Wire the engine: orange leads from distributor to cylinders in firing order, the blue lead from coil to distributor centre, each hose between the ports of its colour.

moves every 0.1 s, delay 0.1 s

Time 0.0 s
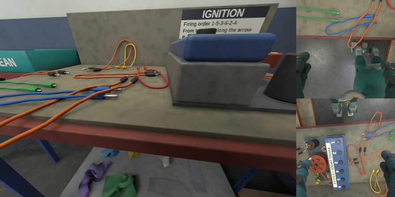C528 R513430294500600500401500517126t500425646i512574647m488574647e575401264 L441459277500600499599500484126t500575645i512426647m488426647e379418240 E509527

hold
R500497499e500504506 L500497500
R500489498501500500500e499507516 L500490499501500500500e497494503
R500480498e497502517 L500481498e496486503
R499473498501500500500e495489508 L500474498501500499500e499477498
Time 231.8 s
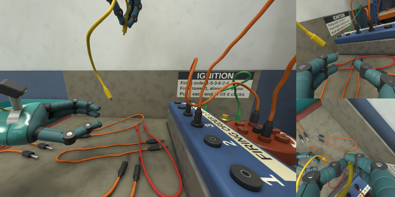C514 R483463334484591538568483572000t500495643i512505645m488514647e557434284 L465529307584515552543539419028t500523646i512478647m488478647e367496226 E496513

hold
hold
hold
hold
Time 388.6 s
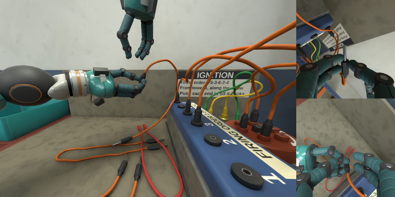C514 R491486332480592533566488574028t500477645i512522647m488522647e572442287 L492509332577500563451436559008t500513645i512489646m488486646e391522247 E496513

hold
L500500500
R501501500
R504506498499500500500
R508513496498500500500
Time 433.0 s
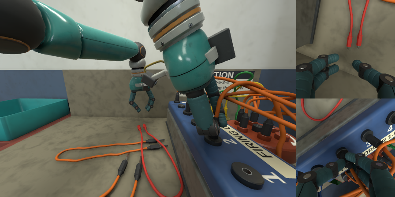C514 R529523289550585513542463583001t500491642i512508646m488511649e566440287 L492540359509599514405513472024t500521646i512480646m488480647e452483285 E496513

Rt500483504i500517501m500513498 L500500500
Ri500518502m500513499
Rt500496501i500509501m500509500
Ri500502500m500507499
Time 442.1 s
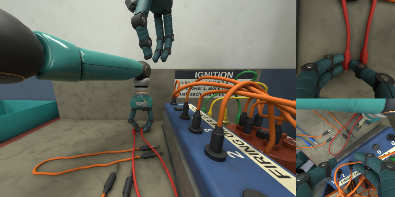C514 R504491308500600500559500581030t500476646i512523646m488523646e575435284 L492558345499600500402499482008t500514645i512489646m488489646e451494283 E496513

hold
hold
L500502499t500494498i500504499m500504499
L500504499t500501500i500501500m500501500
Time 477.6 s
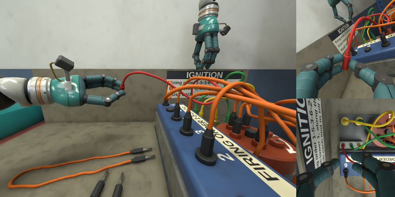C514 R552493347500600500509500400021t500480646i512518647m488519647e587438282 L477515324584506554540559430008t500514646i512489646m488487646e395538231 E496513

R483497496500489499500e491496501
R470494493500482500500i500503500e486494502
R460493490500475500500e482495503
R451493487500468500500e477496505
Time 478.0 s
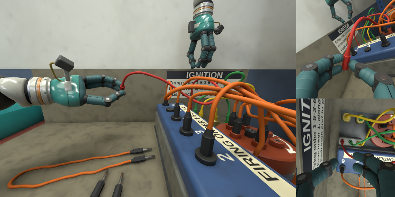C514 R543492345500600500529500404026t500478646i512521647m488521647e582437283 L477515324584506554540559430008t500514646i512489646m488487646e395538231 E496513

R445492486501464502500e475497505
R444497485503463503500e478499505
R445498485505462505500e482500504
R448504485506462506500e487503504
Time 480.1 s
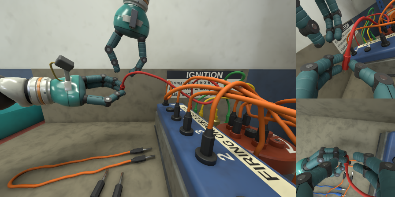C514 R483501326476595519595520524027t500477646i512521647m488521647e567441288 L477515324584506554540559430008t500514646i512489646m488487646e395538231 E496513

R497521491502498498500
R497517497501499499500
R498512501
R499506502
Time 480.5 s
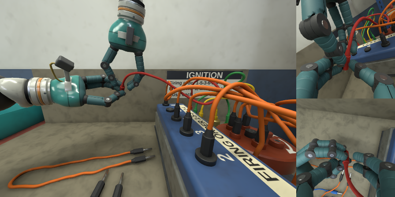C514 R482510323478595521595516527027t500477646i512521647m488521647e566443289 L477515324584506554540559430008t500514646i512489646m488487646e395538231 E496513

hold
hold
hold
Rt500506500i500495500m500494500
R499500500
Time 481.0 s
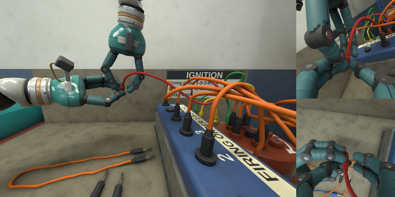C514 R482510323477595521595516527027t500477646i512521647m488521647e566443289 L477515324584506554540559430008t500514646i512489646m488487646e395538231 E496513

Rt500506500i500495500m500494500
R499499500t500506500i500495500m500494500
Rt500506500i500495500m500494500
Rt500506500i500495500m500494500
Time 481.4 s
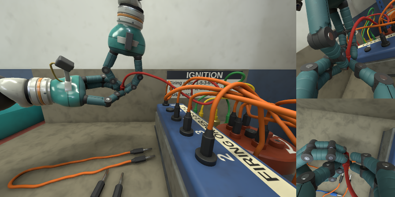C514 R482510323477595521595516527015t500484646i512516647m488515647e565443289 L477515324584506554540559430008t500514646i512489646m488487646e395538231 E496513

Rt500506499i500495500m500492499
Rt500502499i500495500m500491499
Ri500494500m500491498
Ri500494499m500491498 Lt500492497i500509496
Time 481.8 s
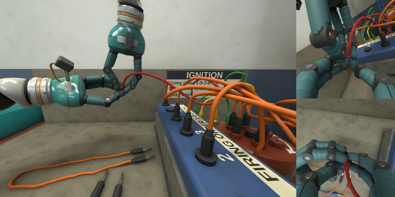C514 R482510323478595521595516527008t500487647i512512647m488513649e565443289 L477515324584506554540559430008t500513646i512489646m488487646e395538231 E496513

R500501500500500500500i500493499 Lt500491496i500510495m500505498
Rt500509497i500494497m500490496 Lt500490496i500511495m500506498
R499500500t500518492i500488494m500484492
Rt500526486i500482490m500478488
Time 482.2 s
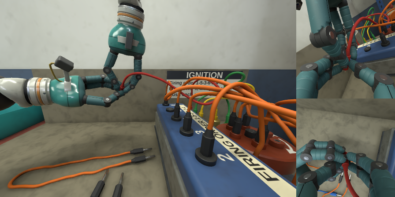C514 R482510323478595521595516527007t500485647i512509648m488511649e565443289 L477515324584507554540559430008t500513646i512489646m488487646e395538231 E496513

Rt500526486i500480490m500476488
Rm500476488
Rt500523487 L501500500
Ri500480490
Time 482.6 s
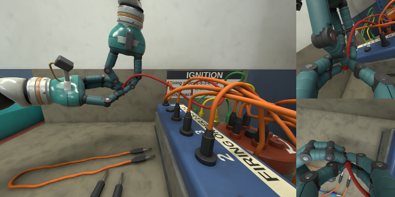C514 R482510323478595521595516527002t500490645i512508647m488510648e565443289 L477515324584507553540559430008t500512645i512488647m488487646e395538231 E496513

Li500513494
Lt500492497
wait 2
Lt500496499i500507497m500503499
Lt500499500i500499500m500501500
Lt500502500i500498500m500498500
Rt500522488 Lt500503500i500498500m500497500
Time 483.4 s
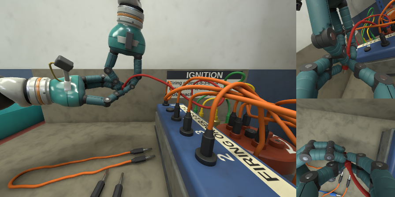C514 R482510323478595521595516527001t500490645i512508647m488510648e565443289 L477515324584507553540559430009t500512645i512486648m488486646e395538231 E496513

Lt500505500i500498499m500496500
Rm500476488 Lt500510501i500494499m500493500
Lt500511501i500494498m500495500
Rt500522487i500482490m500477488 Lt500512501i500495499m500497500
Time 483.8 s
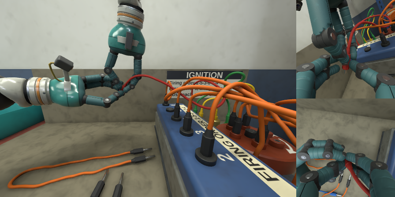C514 R482510323478595521595516527000t500492644i512507646m488510648e565443289 L477515324584506554540559430018t500516644i512481647m488481646e395538231 E496513

Lt500510501i500498499
Lt500509502i500500501
Lt500506502i500501500
Lt500498500
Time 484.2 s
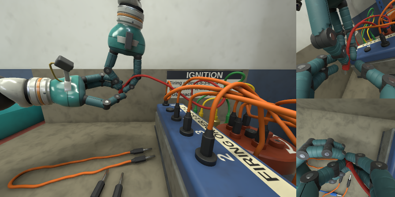C514 R482510323478595521595516527000t500493643i512507646m488510648e565443289 L477515324584506554540559430031t500527646i512478647m488479646e395538231 E496513

L496500497t500496500i500501500
L488499492t500495499
L481499488t500497500
L479499487
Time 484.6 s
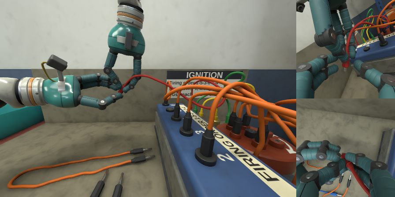C514 R482510323478595521595516527000t500493643i512507646m488510648e565443289 L474515322584506554540559430027t500523645i512478647m488479646e394538229 E496513

L485499490
hold
L499500500
hold
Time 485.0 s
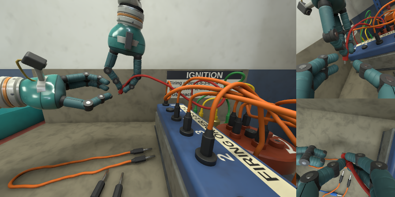C514 R482510323478595521595516527000t500493643i512507646m488510648e565443289 L469514319584506554540559430026t500522646i512479647m488479646e391537224 E496513

hold
B497502500
B488508500
B475517500
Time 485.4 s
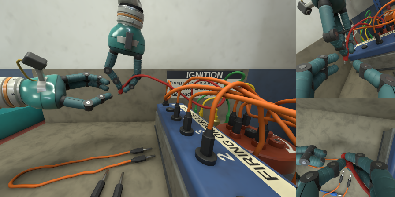C514 R482510323477595521595516527000t500493643i512507646m488510648e565443289 L469514319584506554540558430026t500522646i512479647m488479646e391537224 E496513

B463524500
B456529501
B455530501
B458528501
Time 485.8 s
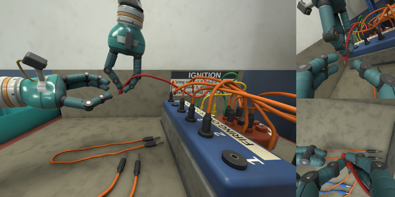C514 R482510323478595521595516527000t500493643i512507646m488510648e567443292 L469514319584506554540559430026t500522646i512479647m488479646e392537227 E496513

B466522500
B478514500
hold
hold
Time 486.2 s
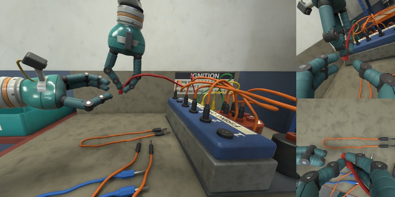C513 R482510323478595522595516527000t500493643i512507646m488510648e566443290 L469514319584506554541559430026t500522646i512479647m488479646e392538225 E496513

hold
hold
hold
hold
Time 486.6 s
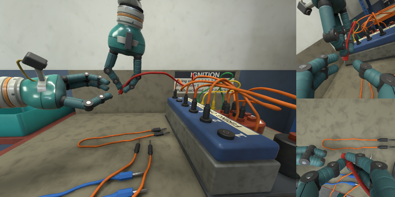C514 R482510323478595521595516527000t500493643i512507646m488510648e565443289 L469514319584506554540558430026t500522646i512479647m488479646e391537224 E496513

hold
hold
L497500497501500502500t500499500i500501500m500501500
L494499493502500504500
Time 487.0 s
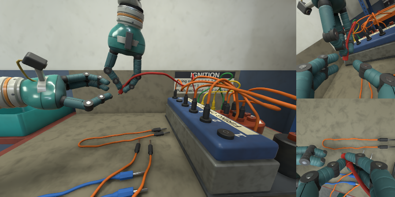C514 R482510323478595521595516527000t500493643i512507646m488510648e565443289 L469514319584506554540559430026t500522646i512479647m488479646e391537224 E496513

L495500495502500503500
hold
hold
hold
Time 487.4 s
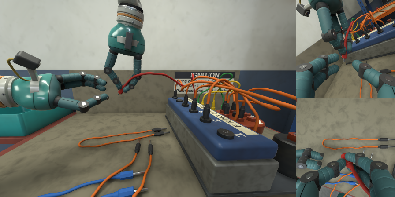C514 R482510323478595521595516527000t500493643i512507646m488510648e565443289 L467514317584508554538561431024t500521645i512480647m488480646e389536222 E496513

R504492501499499498500 L501500496506502510500
R509483502497498496500 L504500491513504521500
R516470506495497494500 L506501489517505528500
R522462508493496491500 L508503489518507531500
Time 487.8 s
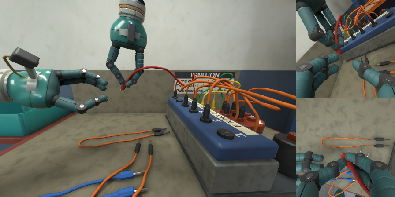C514 R485505324481597518595513529000t500493643i512507646m488510648e565442288 L468515315583519552522576438024t500521645i512480647m488480646e386533224 E496513

R528452511492496490500 L509503490518510532500
R533449512492496490500 L509503490517512532500
R537448513493497491500 L509503490517514532500
R540451513494500493500 L510503489516516531500
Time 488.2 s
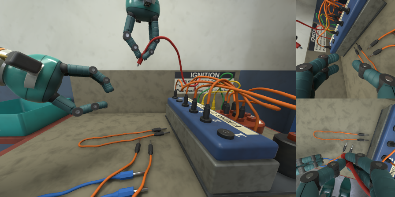C514 R498485328494600506594504533000t500493643i512507646m488510648e564436286 L472516310576544548474588461024t500521645i512480647m488480646e380521232 E496513

R544453514496503495500 L511503490515519531500
R548456515498505497500 L511504490514521530500
R551460514499509498500 L511503490513522529500
R553464512500514499500 L510503490512524528500
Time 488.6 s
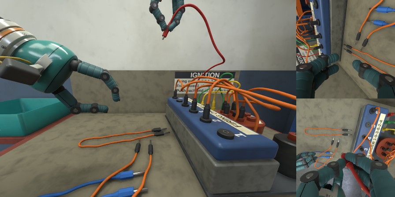C514 R517465334499600500596501528000t500493643i512507646m488510648e565431282 L476518306563566540430571494024t500521645i512480647m488480646e380508244 E496513

R555468508500522499500 L511503490510526527500
R556474504500530499500e521488487 L511504490508527526500
R553483500500537499500e525486483 L511504490507528526500
R548490496500539500500e528488484 L511504490505529525500
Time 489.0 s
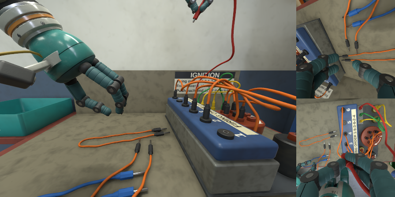C514 R541452337500600500600500492000t500493643i512507646m488510648e573426278 L480520301546584529413536534024t500521645i512480647m488480646e386497258 E496513

R540496495500536500500 L512506490503530523500
R532497495500530499500 L512506490502532522500
R522497496500522499500 L512506490500533521500
R514498497500514499500 L512508489498533520500
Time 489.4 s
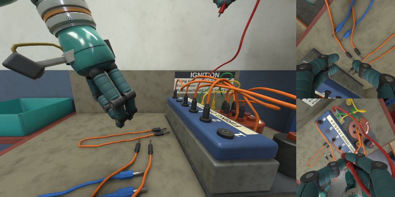C514 R558450335500600500582500442000t500493643i512507646m488510648e585422272 L486523296523596514435504576024t500521645i512480647m488480646e402487274 E496513

R507500499500507499500 L513511488496533519500
R502500500 L514514488495532517500
R500500500500500500500 L514522487496525512500e529493512
L513528487497516507500e521500507
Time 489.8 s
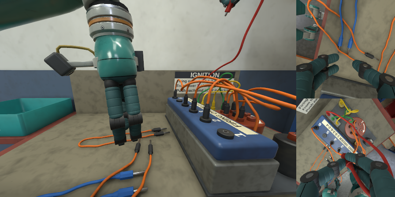C514 R560450335501600500578500437000t500493643i512507646m488510648e586422272 L490529291504600502471499596024t500521645i512480647m488480646e414484280 E496513

L509524490498507503500
L506517494
L503509497
hold
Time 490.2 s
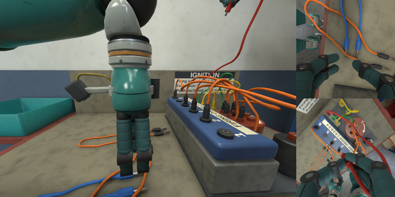C514 R560450334500600500578500438000t500493643i512507646m488510648e586422272 L494538287500600500481500598024t500521645i512480647m488480646e420486282 E496513

L500500500
hold
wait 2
R502500499500505500500
R505500498500511500500
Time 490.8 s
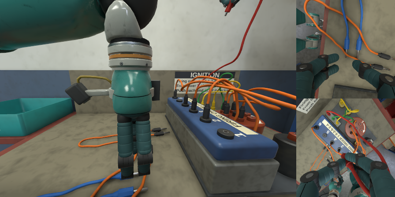C514 R560450334500600500578500437000t500493643i512507646m488510648e586422272 L494538287500600500481500598024t500521645i512480647m488480646e420487282 E496513

R510500497500519500500
R514501496500525500500
R517501495500532500500
R519501494500536500500
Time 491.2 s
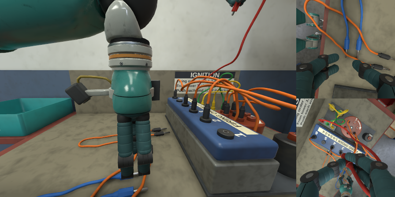C514 R565450333500600500555500416000t500493643i512507646m488510648e589422270 L494538287500600500481500598024t500521645i512480647m488480646e420487282 E496513

R520502493500539500500e514497490
R520503493500539500500e514497488
R520504492500539500500e515498487
R521508491499539500500e516500488
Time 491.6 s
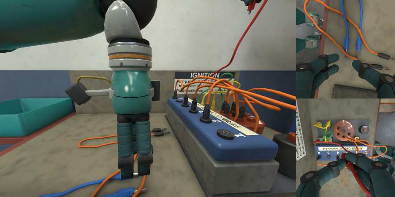C514 R573452330500600500501500400000t500493643i512507646m488510648e596421265 L494538287500600500481500598024t500521645i512480647m488480646e420486281 E496513

R521508490500539500500
R521510488500539500500
R522514487499539500500
R522517486500539500500
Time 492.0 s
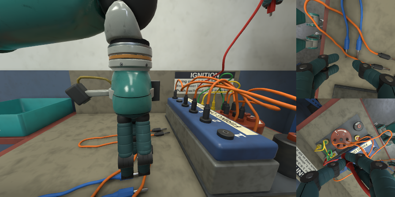C514 R582456326500600500446500416000t500493643i512507646m488510648e603422260 L494538287500600500481500598024t500521645i512480647m488480646e420487281 E496513

R522522484500539500500
R522529482500538500500
R517541481500533500500e527514478
R511550480500527501500e528521480
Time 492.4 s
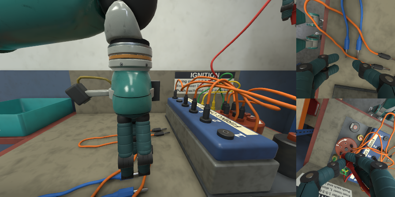C514 R592470317501600500407501463000t500493643i512507646m488509648e617427249 L494538287500600500481500598024t500521645i512480647m488480646e420487281 E496513

R504548482500517501500e524523485
R501543486499509500500
R499529491500504500500
R499519494500502500500
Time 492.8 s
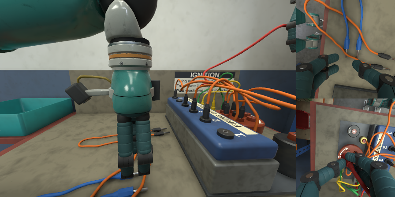C514 R593487312500600500402500479000t500493643i512507646m488509648e624434245 L494538287500600500481500598024t500521645i512480647m488480646e420487282 E496513

R499509497
hold
hold
hold
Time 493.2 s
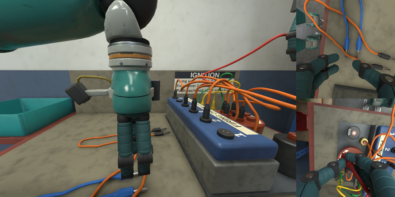C514 R593490310500600500402500480000t500493643i512507646m488509648e626436244 L494538287500600500481500598024t500521645i512480647m488480646e420487281 E496513

hold
hold
R500504499501500505500
R500510498502499510500
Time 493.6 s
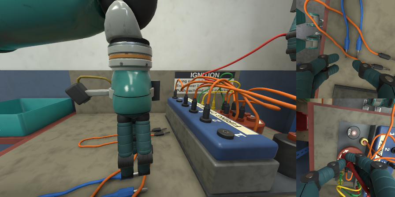C514 R593491310498600501402498480000t500493643i512507646m488509648e627436243 L494538287500600500481500598024t500521645i512480647m488480646e421487281 E496513

R500517496504498516500
R499525495506498521500
R497535494507498523500
R494542494506498521500
